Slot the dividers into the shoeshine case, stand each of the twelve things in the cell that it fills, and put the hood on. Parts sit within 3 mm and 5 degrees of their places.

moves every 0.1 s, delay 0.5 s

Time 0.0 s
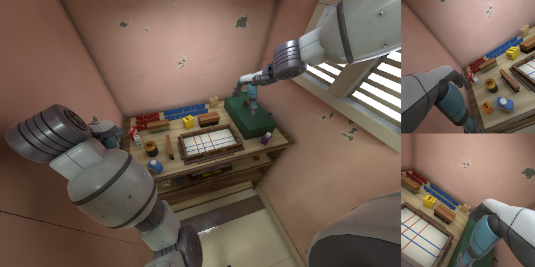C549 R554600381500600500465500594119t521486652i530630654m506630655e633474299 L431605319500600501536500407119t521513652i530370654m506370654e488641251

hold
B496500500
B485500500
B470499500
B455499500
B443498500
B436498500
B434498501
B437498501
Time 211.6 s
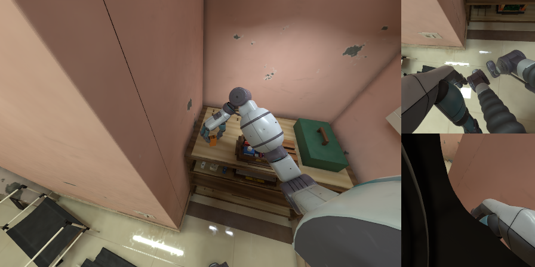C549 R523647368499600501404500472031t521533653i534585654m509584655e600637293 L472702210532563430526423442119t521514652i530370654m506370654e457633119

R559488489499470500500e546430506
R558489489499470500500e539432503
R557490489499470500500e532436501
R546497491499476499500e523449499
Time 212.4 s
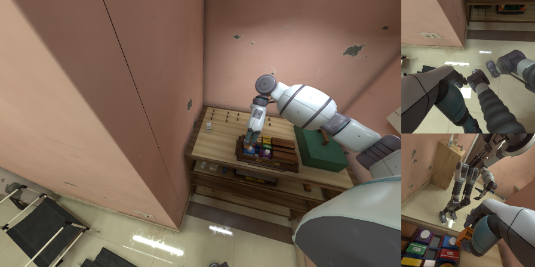C549 R569638360499600500457500410031t521533653i534585654m509584655e645588301 L472702210532563430526423442119t521514652i530370654m506370654e457633119

hold
R500500499
hold
hold
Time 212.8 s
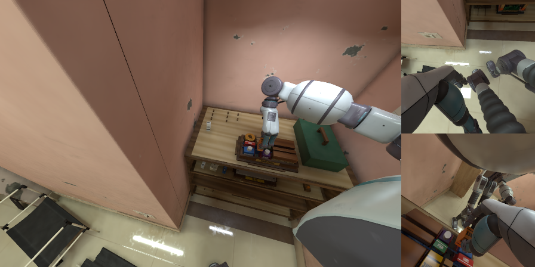C549 R582641357500600499480499402031t521533653i534585654m509584655e652575300 L472702209532563430526423442119t521514652i530370654m506370654e457633119

R500509499500500501500m500493497
R501517499500500502500
R501523499500500502500
R501521500
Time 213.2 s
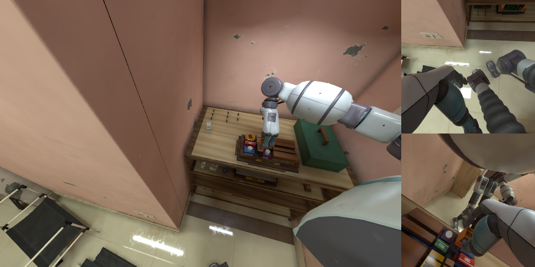C549 R582640357500600499480499402031t521533653i534585654m509584655e652575300 L472702210532564430526423442119t521514652i530370654m506370654e457633119

R500518500
R500514500
R500512500
R500511499
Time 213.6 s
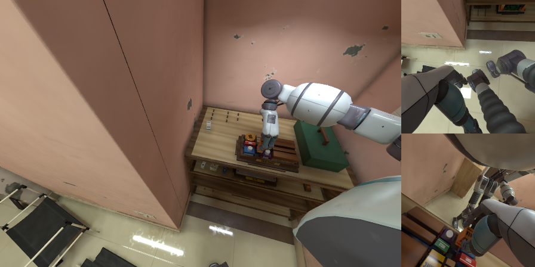C549 R583645356498600499480499402031t521533653i534585654m509584654e652576300 L472702209532563430526423442119t521514652i530370654m506370654e457633119

R500507500
hold
hold
hold
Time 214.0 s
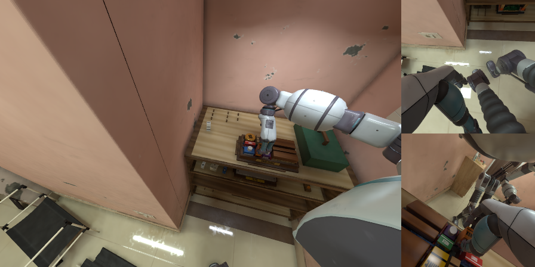C549 R583651356498600499480499402031t521532653i534584654m509584654e651578300 L472702209532563430526423442119t521514652i530370654m506370654e457633119

R500507500
R500513500
R500515499
R500511500t501509498i499496499m500495499
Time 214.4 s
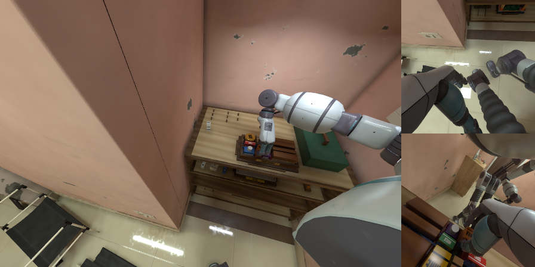C549 R583654356498600499480499402031t521532653i534584654m509584654e651580299 L472702209532563430526423442119t521514652i530370654m506370654e457633119

R500506500t500503500i500499500m500498500
Rt500499500i500501500m500501500
hold
Rt500499500i500501500
Ri500501500m500501500
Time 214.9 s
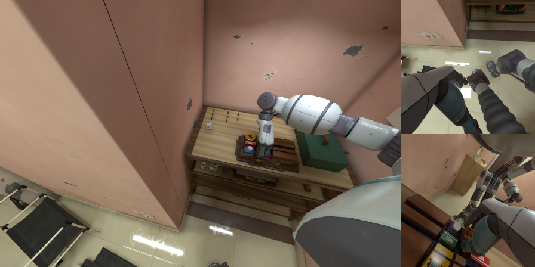C549 R583659356498600499480499402031t521532653i534584654m509584654e650582299 L472702209532563430526423442119t521514652i530370654m506370654e457633119

Rt500498500i500503500m500503500
hold
Rt500498500i500501500
hold
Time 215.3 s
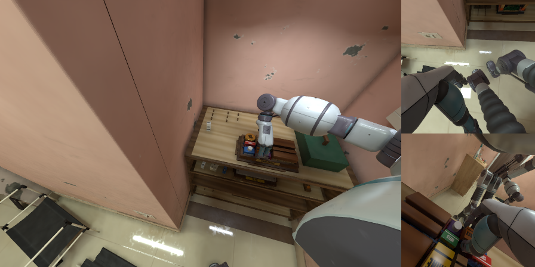C549 R583660356498600499480499402034t521531653i534586654m509585654e650582300 L472702210532563430526423442119t521514652i530370654m506370654e457633119

hold
hold
R500491500
R499481501500501500500t500502500i500499500m500498500
R496469504500505500500i500500501m500499500
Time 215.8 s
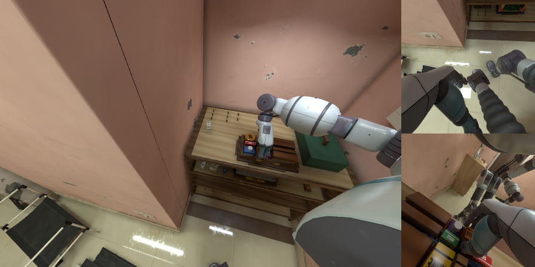C549 R583660356498600499480499402039t521528653i534588654m509588654e650582299 L472702209532563430526423442119t521514652i530370654m506370654e457633119

R491466507500511500500t501507499i500498500m500498500
R485475513500520500500t500501500i500498500m500498500
R479490516500527500500
R476500519499531500500i500499500
R476503520500531501500e498503500
R476503520500532501500
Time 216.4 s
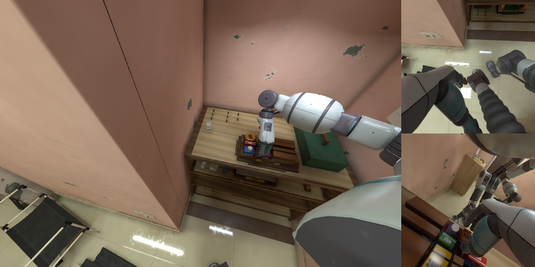C549 R582651357498600499476499403037t521530653i534588655m509587654e651579300 L472702209532563430526423442119t521514652i530370654m506370654e457633119

R477503519501532501500
R476503519500531501500
R476503519501531500500
R475503520501531500500
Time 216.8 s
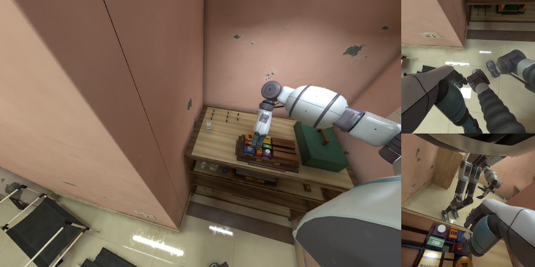C549 R575647363499600500447499415034t521531653i534586655m509585654e650580300 L472702209532563430526423442119t521514652i530370654m506370654e457633119

R476503519501532501500
R476503519501532501500
R476503519501531501500e501500499
R475503520501531501500
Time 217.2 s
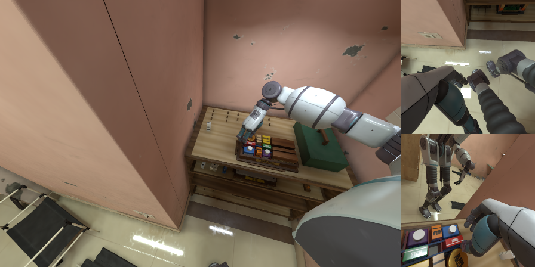C549 R565648371499600500416499445034t521531653i534586655m509585654e649581300 L472702210532563430526423442119t521514652i530370654m506370654e457633119

R476503520501531501500
R476503520501532500500
R476503519501532500500
R475503519501531500500
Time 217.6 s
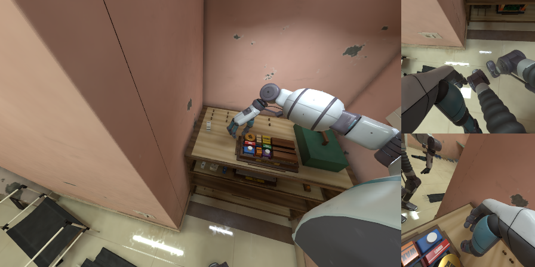C549 R556649379500600500401500485034t521531653i534586655m509585654e649583299 L472702210532563430526423442119t521514652i530370654m506370654e457633119

R475503519501531501500
R475503520501531500500
R476503519501531500500
R475503520501531500500
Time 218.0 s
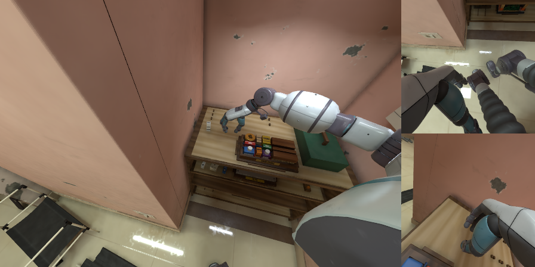C549 R545650388500600500406500533034t521531653i534586655m509585654e647585301 L472702210532563430526423442119t521514652i530370654m506370654e457633119

R475504519501532500500
R475503520501532499500
R476503520501532499500
R476502520501530499500
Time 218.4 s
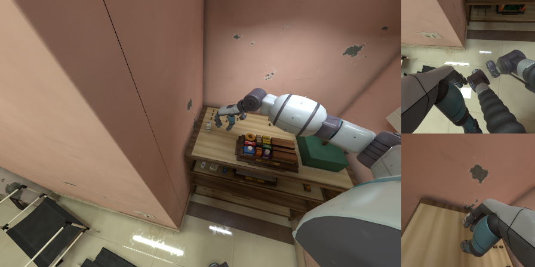C549 R537651394500600499424501566034t521531653i534586655m509585654e642591303 L472702210532563430526423442119t521514652i530370654m506370654e457633119

R477503518501529499500
R481502515501524499500
R486502511501518499500
R492502506501510498500
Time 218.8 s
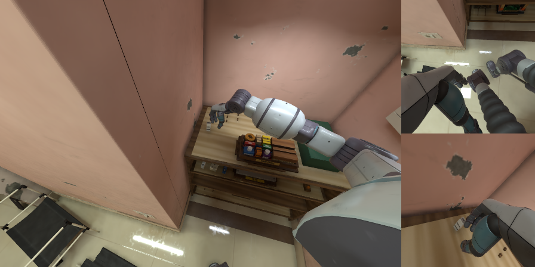C549 R527652402499600499459501591034t521531653i534586655m509585654e630603308 L472702210532563430526423442119t521514652i530370654m506370654e457633119

hold
hold
R501501499500500500500
hold
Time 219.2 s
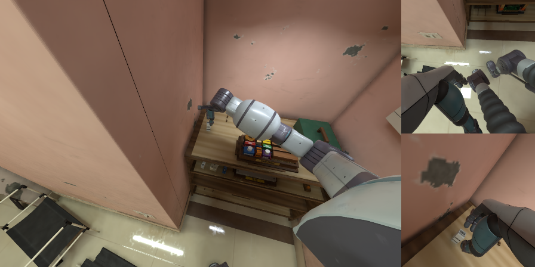C549 R519653409498600499497501600034t521531653i534586655m509585654e612613313 L472702210532563430526423442119t521514652i530370654m506370654e457633119

R500500500e498504498
Re490514493
Re482525487
Re477529483
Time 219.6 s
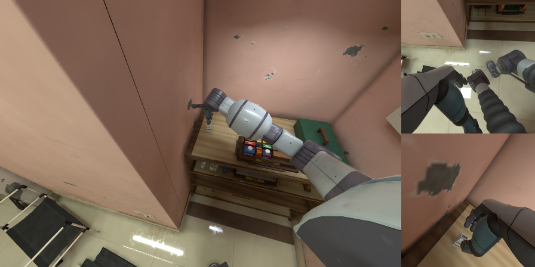C549 R517653411500600500506500600034t521531653i534586655m509585654e607615315 L472702210532563430526423442119t521514652i530370654m506370654e457633119

Re474529482
Re472528482
R500501500e471527483
Re469526483
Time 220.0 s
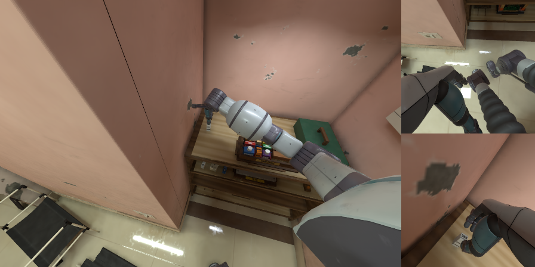C549 R517653411500600500506500600034t521531653i534586655m509585654e604620312 L472702210532563430526423442119t521514652i530370654m506370654e457633119

Re467524483
Re465522483
Re463520483
Re462518483
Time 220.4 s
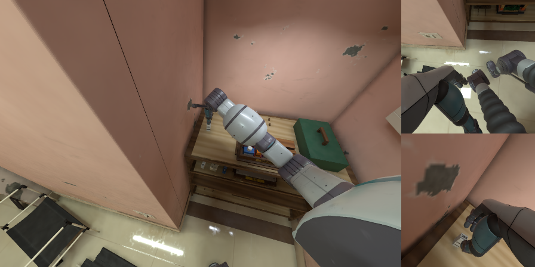C549 R517653411499600499506501600034t521531653i534586655m509585654e596629307 L472702210532564430526423442119t521514652i530370654m506370654e457633119

Re463516485
R500501500e475510490
Re489504496
R501499501
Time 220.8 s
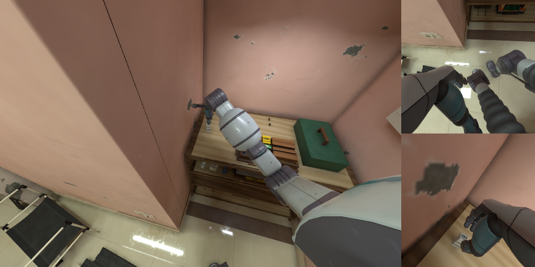C549 R517653411499600499506501600034t521531653i534586655m509585654e583639300 L472702210532563430526423442119t521514652i530370654m506370654e457633119

hold
hold
hold
R499506500
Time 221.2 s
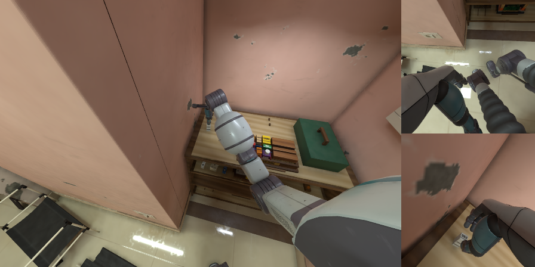C549 R517653411499600499506501600034t521531653i534586655m509585654e570645294 L472702210532563430526423442119t521514652i530370654m506370654e458633119

R499513500t500502500i500498500m500499500
R499518499500500499500t500506500i500495500m500495500
R499514500i500495500
R499509500t500505500i500495500m500495500
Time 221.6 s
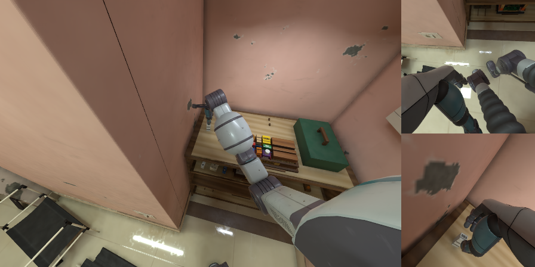C549 R517653411500600500506500600034t521531653i534586655m509585654e569645294 L472702210532563430526423442119t521514652i530370654m506370654e457633119

R500504500t500501500i500499500m499500500
Rt500505499i500497500m500498500
Rt500501500i500498500m500499500
Rt500504500i500495500m500495500
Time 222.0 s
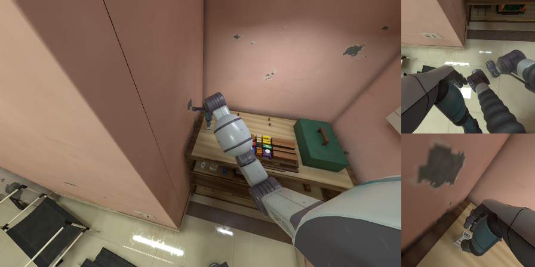C549 R516658411500600500506500600028t521534653i534582655m509582654e569646292 L472702210532563430526423442119t521514652i530370654m506370654e457633119

Rt500499500i500494500m500495500
Ri500499500m500498500
Rt500506498i500498499m500499499
Rt501513496i499497498m500498498
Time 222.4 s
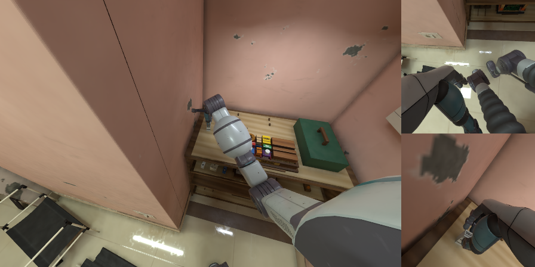C549 R516660411501600500506500600020t522538653i534579655m509580654e569646292 L472702210532563430526423442119t521514652i530370654m506370654e457633119

Rt501517496i499494498m500496498
Rt501514497m499494498
Ri499493498
hold
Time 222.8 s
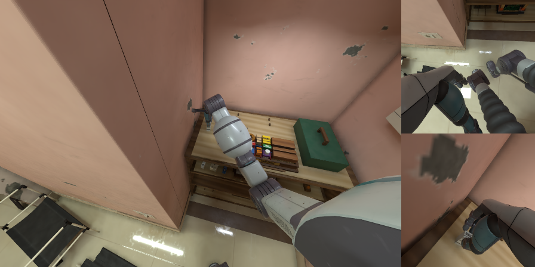C549 R516660411500600500506500600019t521537653i534576655m509576655e569646292 L472702210532563430526423442119t521514652i530370654m506370654e457633119

hold
R501489500
R504479498
R516471490500501500500
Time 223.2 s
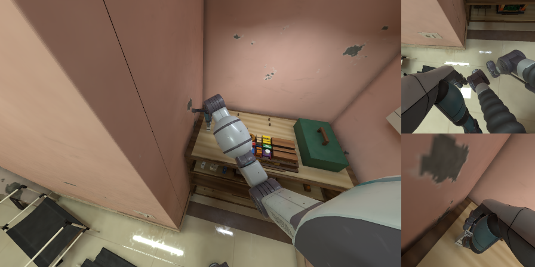C549 R516660411501600500506500600016t521541653i534577655m509578654e569646292 L472702210532563430526423442119t521514652i530370654m506370654e457633119

R530474479500503500500
R542479471500504500500
R548484468500504500500
R550486467499504500500
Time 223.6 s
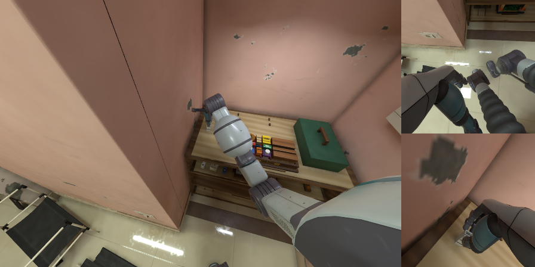C549 R517657411500600500506500600016t521540653i534577655m508577654e569646292 L472702209532563430526423442119t521514652i530370654m506370654e457633119

R549487467499504500500
R549487467499504499500
R549487467499504499500
R550486467499504499500
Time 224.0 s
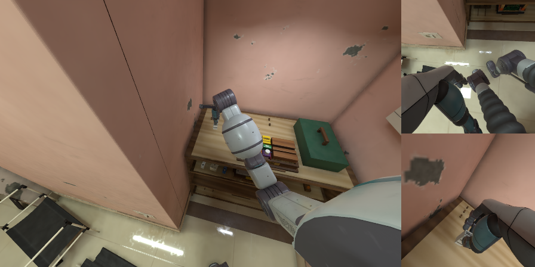C549 R529648402500600501509499600016t521540653i534577655m508577654e576647289 L472702210532563430526423442119t521514652i530370654m506370654e457633119

R549487467499504500500
R549487467499504500500
R549487467499504500500e529497472
R549488468499504499500e528496471
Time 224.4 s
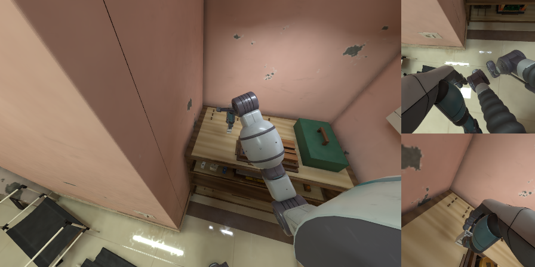C549 R548642389500600501515499599016t521540653i534577655m508577654e588649278 L472702210532563430526423442119t521514652i530370654m506370654e457633119

R546491471499504499500e524496472
R532501479
R517512488499502500500
R506513496
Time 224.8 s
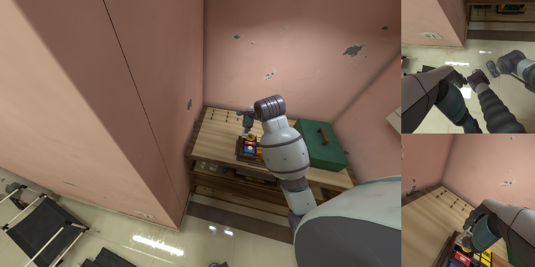C549 R570636374500600501521500598016t521540653i534577655m508577654e602649263 L472702210532563430526423442119t521514652i530370654m506370654e457633119

R502506499
R501500500500500499500
R500500500
hold
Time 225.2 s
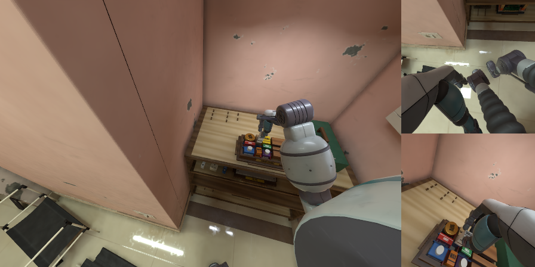C549 R583636366500600500524500597016t521540653i534577655m508577654e608648253 L472702210532564430526423442119t521514652i530370654m506370654e457633119

R500505500
R500514501499500500500
R499521501
R499522500
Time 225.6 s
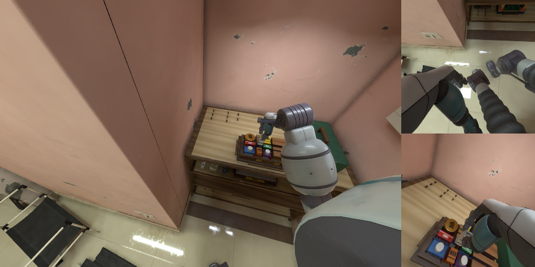C549 R584638365501600500525500597016t521540653i534577655m508577654e609648251 L472702210532563430526423442119t521514652i530370654m506370654e457633119

R500519499
R500515500
R500513500
R500512500
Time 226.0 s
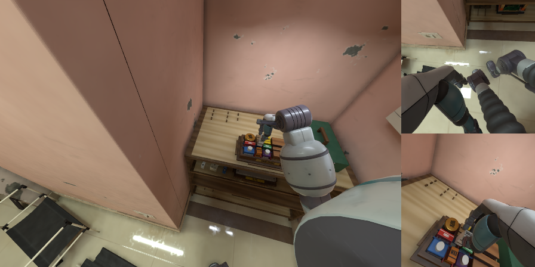C549 R584641366501600499525501597016t521540653i534577655m508577654e608649250 L472702210532563430526423442119t521514652i530370654m506370654e457633119

R500510500
hold
hold
hold
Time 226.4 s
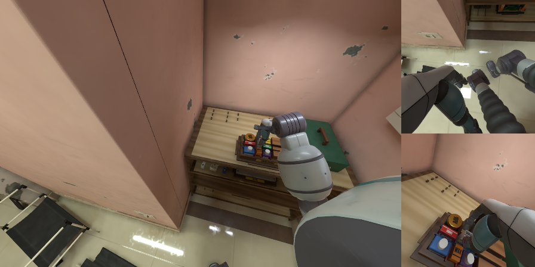C549 R584649366501600499525501597016t521540653i534577655m508577654e607650245 L472702210532564430526423442119t521514652i530370654m506370654e457633119

R500503500
R500505500t501509497i499494498m500495498
R500505500t500503499i500498499m500498499
Rt500499500i500501500m500501500
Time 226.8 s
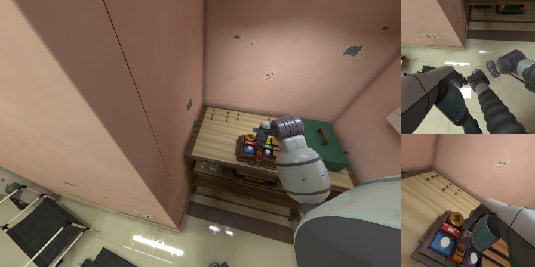C549 R584651366501600499525501597016t521540653i534577655m508577654e606650244 L472702210532563430526423442119t521514652i530370654m506370654e457633119

hold
Ri500501500m500501500
Rt500499500i500501500m500501500
Rt500497500i500503500m500503500
hold
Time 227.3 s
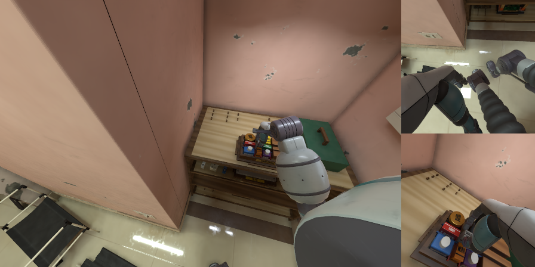C549 R584653366501600499525501597017t521539653i534577654m509577654e606651243 L472702210532563430526423442119t521514652i530370654m506370654e457633119

Rm500501500
hold
hold
hold
hold
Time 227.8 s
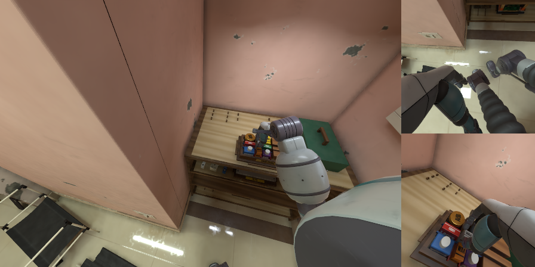C549 R584653366501600499525501597023t521537653i534580655m509581655e606651243 L472702210532563430526423442119t521514652i530370654m506370654e457633119

hold
hold
R501490500500502499500
R503481502499505499500
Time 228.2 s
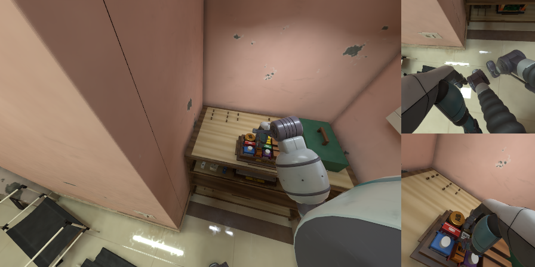C549 R584653366501600499525501597025t521536653i534581655m509581655e606651243 L472702210532563430526423442119t521514652i530370654m506370654e457633119

R510480506499514498500
R516488511499523497500
R520497513498528496500
R521502514497530496500
R521505514497530496500
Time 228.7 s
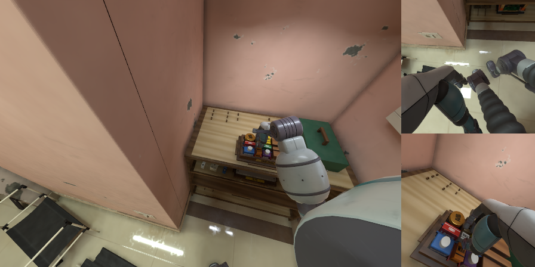C549 R584651366501600499526501596025t521536653i534581655m509581655e606650245 L472702210532563430526423442119t521514652i530370654m506370654e457633119

R521505514497530495500e485498533
R522505514496530495500e486495534
R523504514496530496500e474497536
R523504515496530497500e447501539
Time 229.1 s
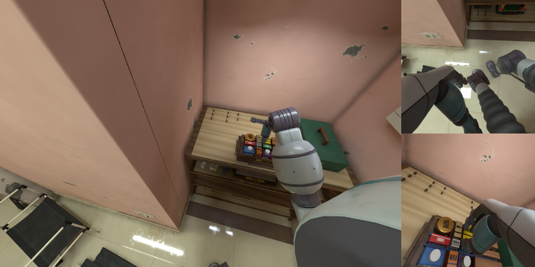C549 R591646369504600496554501584025t521536653i534581655m509581655e600651256 L472702210532563430526423442119t521514652i530370654m506370654e457633119

R523506514496531497500e429502542
R521506514495530498500e427494546
R521506514495530498500e438486547
R522505514495529498500i500499500e449478549
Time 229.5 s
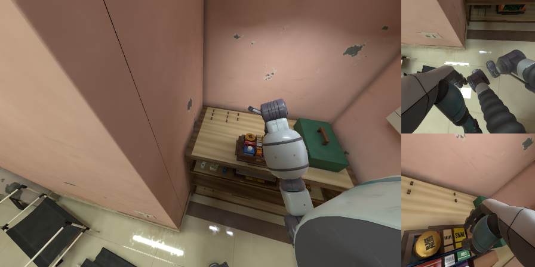C549 R600648375506599489584501555025t521536653i534581655m509581655e592651270 L472702210532564430526423442119t521514652i530370654m506370654e457633119

R522506513495528498500e460475547
R518504510496523498500e471475539
R512503507497517498500e480480529
R506502504e489488516
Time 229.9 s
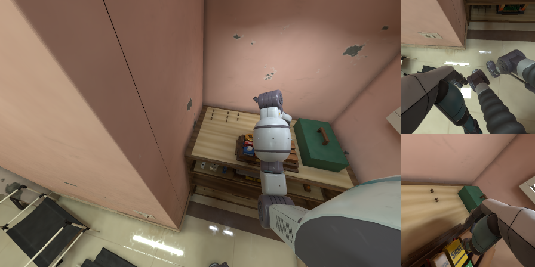C549 R609650380501598482599502516025t521536653i534581655m509581655e565648287 L472702210532564430526423442119t521514652i530370654m506370654e458633119

R502502501499503499500
R501500500
hold
hold
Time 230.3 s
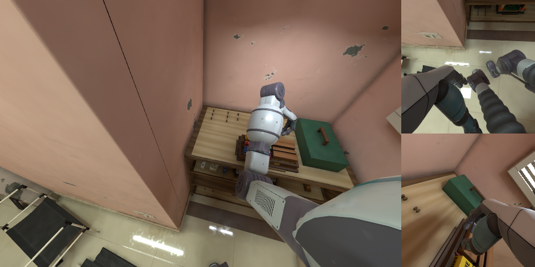C549 R615651384494597477599502483024t521536653i534580655m509581655e554641301 L472702209532563430526423442119t521514652i530370654m506370654e457633119

hold
R500508500
R500515500
R500521500
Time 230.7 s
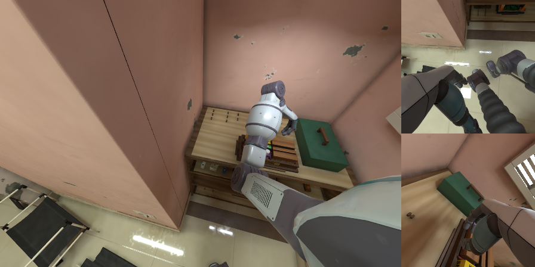C549 R617652385494597476597500476024t521536653i534580655m509581655e552638305 L472702210532563430526423442119t521514652i530370654m506370654e457633119

R500520501
R500519500
R500515499
R500509499
R499504498
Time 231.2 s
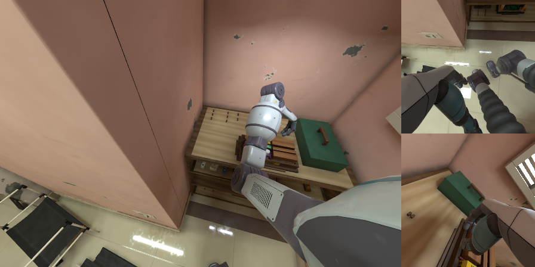C549 R617655385494597476597500476024t521536653i534580655m509581655e551638304 L472702210532563430526423442119t521514652i530370654m506370654e457633119

R499501497
R499500497
R499500497
R499500497
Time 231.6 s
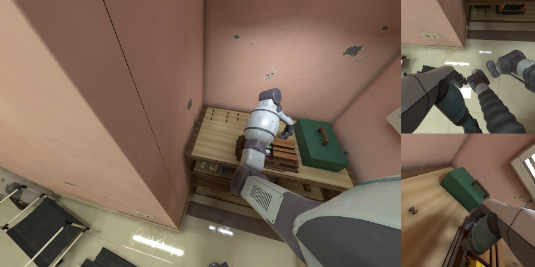C549 R617662385494597476597500476024t521536653i534580655m509581655e551640302 L472702210532563430526423442119t521514652i530370654m506370654e457633119

hold
hold
R501499504
R502496507
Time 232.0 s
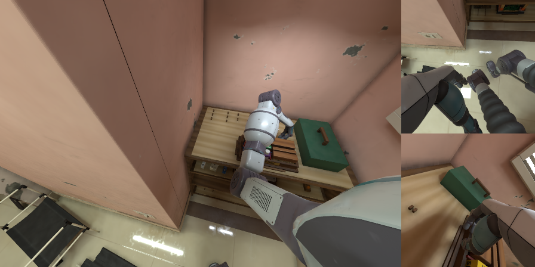C549 R617663384494597476597500476024t521536653i534580655m509581655e550641301 L472702210532563430526423442119t521514652i530370654m506370654e457633119

R502486506
R500478502
R500473501
R500476500e495494509
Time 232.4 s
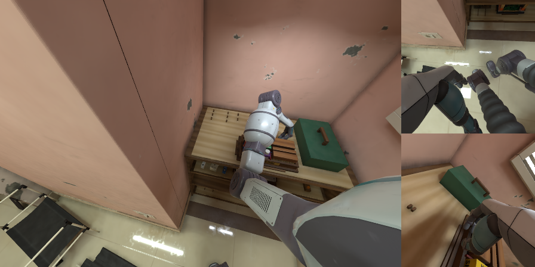C549 R617663383494597476597500476024t521536653i534580655m509581655e550641301 L472702210532563430526423442119t521514652i530370654m506370654e457633119

R501485500e494495507
hold
hold
R500500500
